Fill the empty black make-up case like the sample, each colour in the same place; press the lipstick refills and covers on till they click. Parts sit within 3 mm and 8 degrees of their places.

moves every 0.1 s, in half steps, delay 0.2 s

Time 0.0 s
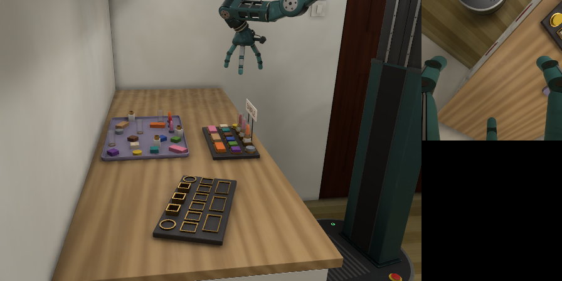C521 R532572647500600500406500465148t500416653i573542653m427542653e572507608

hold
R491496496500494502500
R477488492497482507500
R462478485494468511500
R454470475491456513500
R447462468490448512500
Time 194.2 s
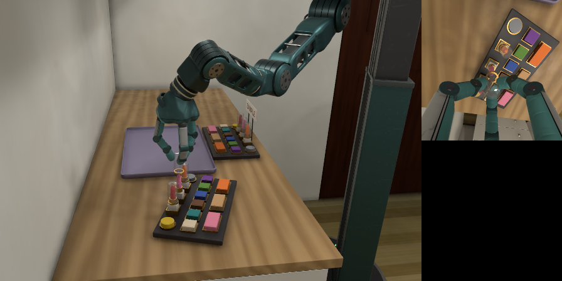C521 R480589456500600500598500481017t500484651i515509652m485508651e539551500

R500552500
R498534500
R500522500
R500514500
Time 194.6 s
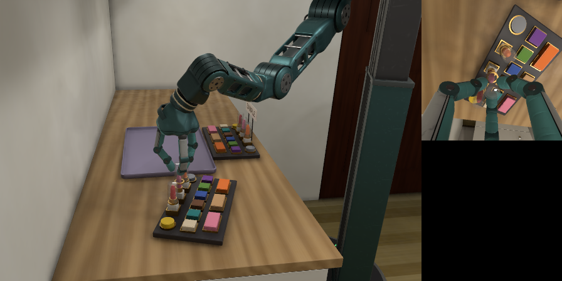C521 R480597456500600500598500481017t500484651i515509652m485508651e539553501

R500508500
hold
R500502500
hold
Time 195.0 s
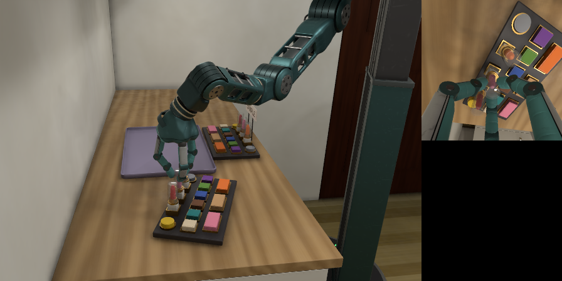C521 R480601456500600500598500481017t500484651i515509652m485508651e540554502

hold
hold
R500508500t500528483i466479472m533481473
R500516500t500528482i466479471m534481472
R502520502i466479471m534481472
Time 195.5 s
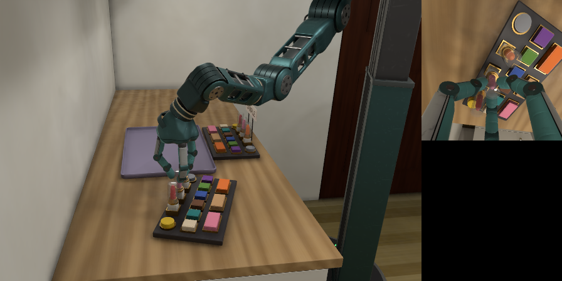C521 R480601456500600500598500481017t500484651i515509652m485508651e540554502

R502522502t500529481i464478470m535480470
R502528500t500531480i463478468m537479468
R500536500i463478468m537479468
R502542500t500531479
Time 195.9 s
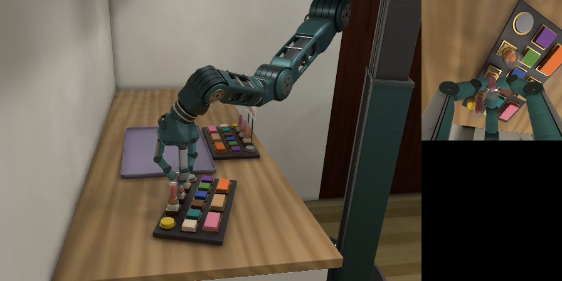C521 R480603456499600499598501481016t500484651i515509651m485508651e540555502

R502548502
hold
R502546500
hold
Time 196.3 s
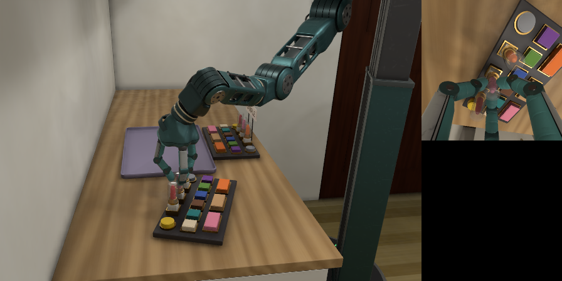C521 R479603456498600499598501481016t500485651i515509651m486508651e540554502

hold
R504524501t500524486i470483479m529483479
R502504500t500508496i488493495m511494495
R500502500t500499500i500500501m501500500
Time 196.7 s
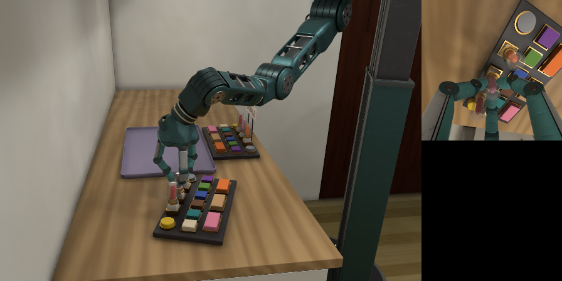C521 R479603456498600499598501481016t500485651i515509650m486508651e540554502

Ri501500500m499500500
Rt500499499i501500499
Rt500499499i501500499m499501499
Rt500495500i503502500m496502500
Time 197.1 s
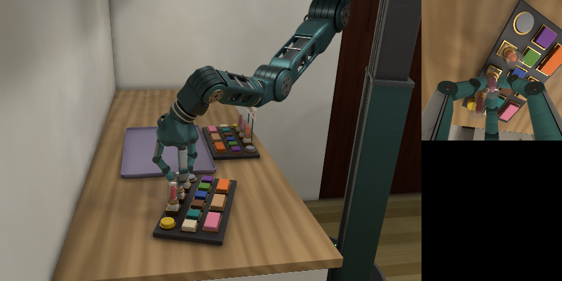C521 R480603456500600500598500481021t500482651i517510652m484509652e540555502

Rt500493501i505503501m495503501
hold
Rt500497501
R502490500e500492500
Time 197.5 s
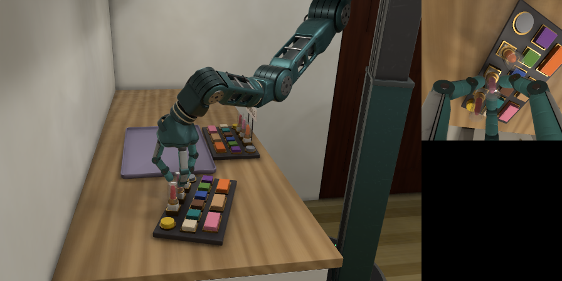C521 R480604456500600500598500481029t500477651i520511652m481511651e540555502

R500476500e500478500
R500462500e500464500
R500450500e500456498
R500448500e500454498
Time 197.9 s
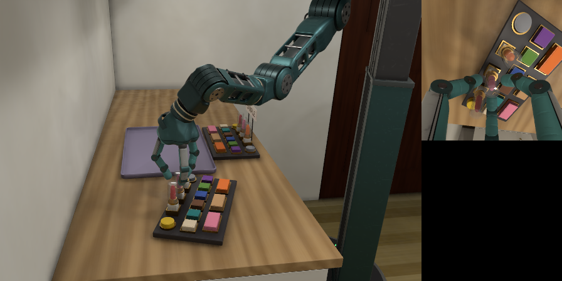C521 R480601456500600500598500481034t500474652i522513652m479512652e540553502

R500452500e500456498
R500458502e500458500
R500458502e500458500
R500460500e500458500
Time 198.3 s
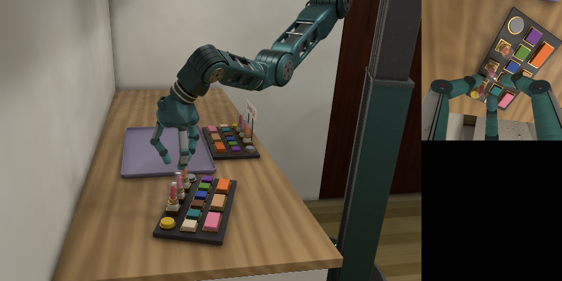C521 R480589456500600500598500481034t500474652i522513652m479512652e540541502

R500460500e500458498
R500460500e500458500
R500468500e502460500
R500482500e502472500
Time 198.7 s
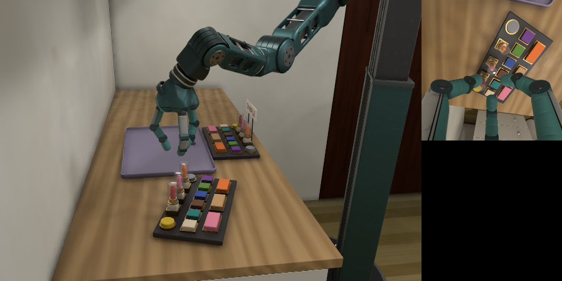C521 R480582456500600500598500481034t500474652i522513652m479512652e540534502

hold
hold
hold
hold
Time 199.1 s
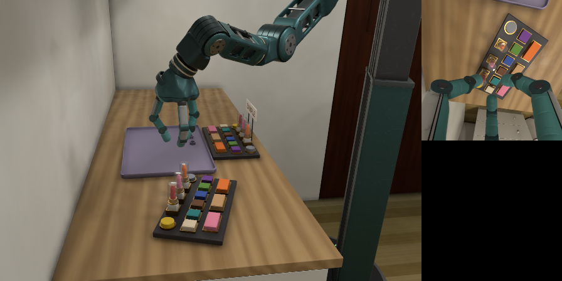C521 R480577456500600500598500481034t500474652i522513652m479512652e540529502

R502500502
R506508513500502500500t500502499i498499499m502499499
R509520528t500511496i487492494m513492494
R512534545502504500500t500501500i499499500m502499500
